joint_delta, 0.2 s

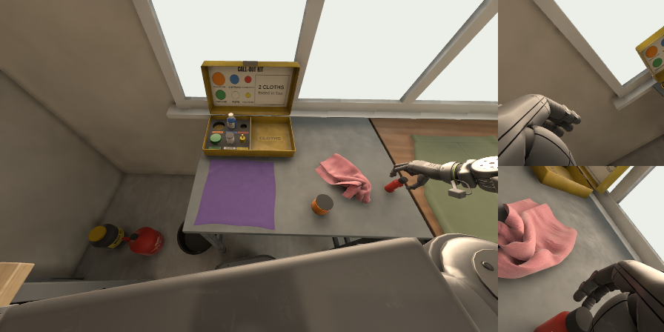R joints 75 104 -109 83 143 -37 -75, 325 -596 70, 0 1 -100, 94 34 0, 46, tips 13 9 105, 20 69 106, 6 67 105, -9 34 56, -18 32 50. L joints 4 137 20 89 130 -73 14, 446 352 565, 0 0 -100, -100 0 0, 81, tips 13 10 103, 18 -89 104, 3 -90 105, -11 -90 102, -24 -88 86. Torso joints 737. Base. Head -9 56. Camera 122 -12 595, 55 -8 -83, -15 -99 0

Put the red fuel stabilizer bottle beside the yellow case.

R511482458484538520461492t499504500i500496500m500495500r500500500l501500499 B500500500
